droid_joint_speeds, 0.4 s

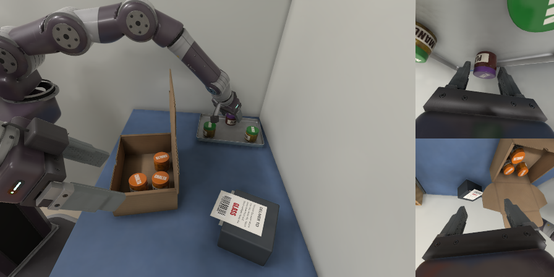R joints -8 14 3 124 -94 -28 62, 474 -23 240, 45 54 -72, -76 65 1, 84. L joints 28 69 -4 69 124 -27 -92, 577 557 42, 22 55 -81, -93 37 -1, 62. Torso joints 644. Base. Camera 666 -186 497, -18 76 -62, 95 30 8

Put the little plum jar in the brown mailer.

[0.00, 0.00, 0.00, 0.00, 0.00, 0.00, 0.00, 0.11, 0.00, 0.01, -0.01, -0.01, 0.02, -0.01, -0.02, 0.62, 0.000, 0.000, 0.000, 0.000]
